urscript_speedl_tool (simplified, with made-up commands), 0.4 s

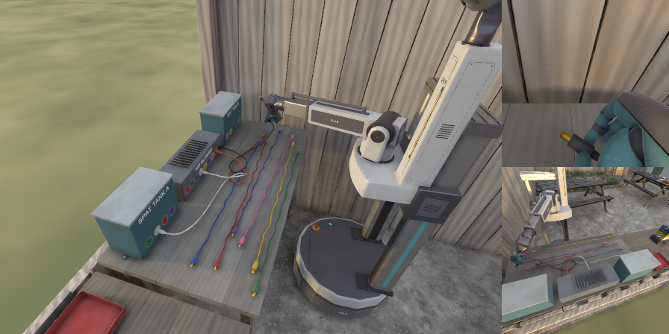R 126 812 1494, -37 91 18, 71 16 68, 0, tips 18 35 104, 19 60 104, 7 32 70, -8 28 65, -17 31 56. Base. Camera 902, 1 62 78, 100 -2 0

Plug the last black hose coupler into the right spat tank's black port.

speedl(in_tool([0.006, -0.101, -0.003, 0.41, -0.21, -0.99]), a=5)
rq_move(255)
set_thumb([0.001, 0.003, 0.000])
set_index([0.001, -0.006, -0.003])
set_middle([0.000, 0.000, 0.000])
set_ring([0.000, 0.000, 0.000])
set_little([0.000, 0.000, 0.000])
set_base([0.000, 0.000, 0.000])
